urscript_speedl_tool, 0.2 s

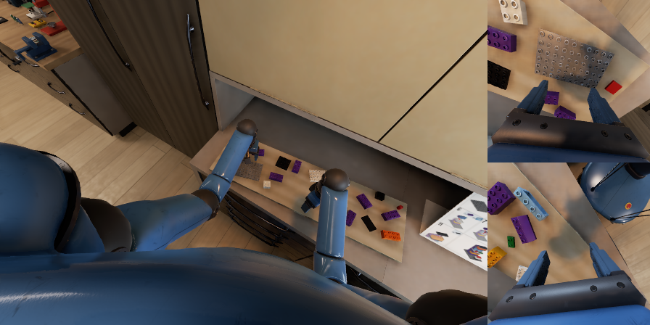R 283 762 257, 0 100 0, -87 0 -50, 77. L 15 776 498, 1 99 10, -99 -1 16, 77. Base. Camera 1617, 0 86 51, 100 0 0

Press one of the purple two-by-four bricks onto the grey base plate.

speedl(in_tool([0.001, 0.000, 0.061, 0.00, 0.00, 0.00]), a=5) # right
rq_move(46) # right
speedl(in_tool([0.004, 0.000, 0.060, 0.00, 0.00, 0.00]), a=5) # left
rq_move(46) # left
set_base([0.000, 0.000, 0.00])
